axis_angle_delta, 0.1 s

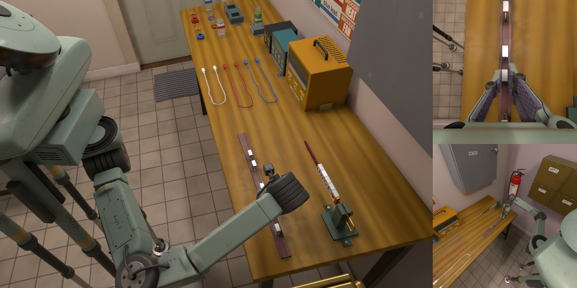R 683 -27 879, -14 45 -88, 95 31 0, 10. Base. Camera 657 -500 1662, -14 65 -75, 99 11 -9

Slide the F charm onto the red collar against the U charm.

position: 0.0 0.0 0.6; rotation: -0.91 0.28 -0.32 0.1; gripper: 0.0
